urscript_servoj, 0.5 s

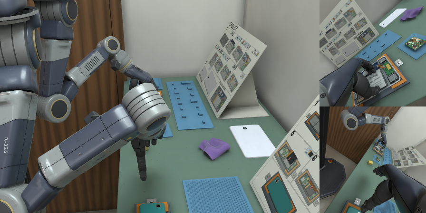R joints 82 33 -74 116 80 -105 -62, 318 -185 115, 0 9 -100, 3 100 9, 96, tips 15 -12 123, 21 106 124, 4 106 125, -13 107 122, -28 104 102. L joints 70 -17 -24 126 21 -85 -46, 329 307 40, 1 0 -100, -100 0 -1, 41, tips 14 -19 124, 24 -73 125, 6 -76 125, -10 -42 56, -22 -41 51. Torso joints 582. Base. Camera 324 -816 559, 5 90 -44, 100 -7 -3
servoj([1.4397, 0.5832, -1.2982, 2.0190, 1.4019, -1.8272, -1.0751]) # right
rq_move(0) # right
set_thumb([0.015, -0.012, 0.123]) # right
set_index([0.021, 0.106, 0.124]) # right
set_middle([0.004, 0.106, 0.125]) # right
set_ring([-0.013, 0.107, 0.122]) # right
set_little([-0.028, 0.104, 0.102]) # right
servoj([1.2300, -0.2977, -0.4265, 2.2076, 0.3579, -1.4852, -0.7946]) # left
rq_move(146) # left
set_thumb([0.014, -0.019, 0.124]) # left
set_index([0.024, -0.073, 0.125]) # left
set_middle([0.006, -0.076, 0.125]) # left
set_ring([-0.010, -0.042, 0.056]) # left
set_little([-0.022, -0.041, 0.051]) # left
set_torso([0.582])
set_base([0.000, 0.000, 0.0000])

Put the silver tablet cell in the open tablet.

servoj([1.2221, -0.3216, -0.4378, 2.2081, 0.3252, -1.4384, -0.7669]) # left
rq_move(185) # left
set_thumb([0.016, -0.036, 0.121]) # left
set_index([0.023, -0.064, 0.123]) # left
set_middle([0.006, -0.067, 0.123]) # left
set_ring([-0.011, -0.043, 0.056]) # left
set_little([-0.021, -0.041, 0.052]) # left
set_base([0.000, 0.000, -0.0003])
